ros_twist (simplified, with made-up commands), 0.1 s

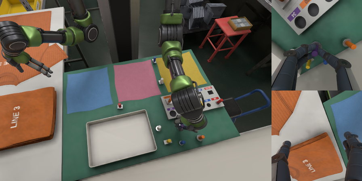R 258 -498 149, 0 0 -100, 34 94 0, 126, tips 0 -75 146, 12 74 147, -12 74 147. L 673 144 84, -2 -2 -100, 68 73 -3, 3, tips 0 10 144, 12 -10 146, -12 -10 146. Base. Camera 758 -100 707, -45 11 -89, 23 97 0

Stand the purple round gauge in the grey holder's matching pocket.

right_twist: {linear: {x: 0.000, y: 0.000, z: 0.000}, angular: {x: 0.00, y: 0.00, z: 0.00}}
right_gripper: {position: 0.126}
right_thumb: {thumb_x: 0.000, thumb_y: 0.000, thumb_z: 0.000}
right_index: {index_x: 0.000, index_y: 0.000, index_z: 0.000}
right_middle: {middle_x: 0.000, middle_y: 0.000, middle_z: 0.000}
left_twist: {linear: {x: -0.066, y: 0.001, z: 0.105}, angular: {x: -0.04, y: 0.00, z: 0.00}}
left_gripper: {position: 0.000}
left_thumb: {thumb_x: 0.000, thumb_y: 0.000, thumb_z: 0.000}
left_index: {index_x: 0.000, index_y: 0.000, index_z: 0.000}
left_middle: {middle_x: 0.000, middle_y: 0.010, middle_z: 0.000}
cmd_vel: {linear: {x: 0.000, y: 0.000}, angular: {z: 0.00}}
